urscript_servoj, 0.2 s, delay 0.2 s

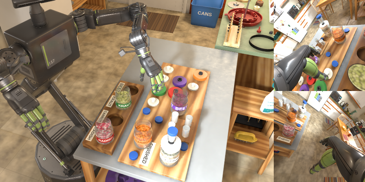R joints 52 83 -11 128 87 -97 39, 359 -352 281, 0 0 -100, 100 0 0, 96, tips 15 -12 123, 21 106 124, 4 106 125, -13 107 122, -28 104 102. L joints 97 43 -90 104 71 -67 47, 539 131 174, 0 0 -100, -95 31 0, 87, tips 15 5 124, 21 -94 127, 3 -99 126, -13 -99 122, -28 -97 106. Torso joints 377. Base. Camera 1018 -668 991, -42 61 -68, 83 56 0
servoj([0.9064, 1.4557, -0.1951, 2.2286, 1.5249, -1.6915, 0.6815]) # right
rq_move(0) # right
set_thumb([0.015, -0.012, 0.123]) # right
set_index([0.021, 0.106, 0.124]) # right
set_middle([0.004, 0.106, 0.125]) # right
set_ring([-0.013, 0.107, 0.122]) # right
set_little([-0.028, 0.104, 0.102]) # right
servoj([1.6995, 0.7591, -1.5626, 1.8080, 1.2346, -1.1723, 0.8153]) # left
rq_move(24) # left
set_thumb([0.015, 0.005, 0.124]) # left
set_index([0.021, -0.094, 0.127]) # left
set_middle([0.003, -0.099, 0.126]) # left
set_ring([-0.013, -0.099, 0.122]) # left
set_little([-0.028, -0.097, 0.106]) # left
set_torso([0.377])
set_base([0.000, 0.000, 0.0000])

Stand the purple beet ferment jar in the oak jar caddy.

servoj([0.9067, 1.4562, -0.1939, 2.2293, 1.5258, -1.6926, 0.6821]) # right
servoj([1.6682, 0.6927, -1.5254, 1.3532, 1.4799, -1.0527, 0.2283]) # left
rq_move(26) # left
set_thumb([0.015, 0.004, 0.124]) # left
set_index([0.021, -0.098, 0.125]) # left
set_middle([0.003, -0.099, 0.125]) # left
set_ring([-0.012, -0.099, 0.122]) # left
set_little([-0.028, -0.098, 0.106]) # left
set_base([0.000, 0.000, -0.0005])
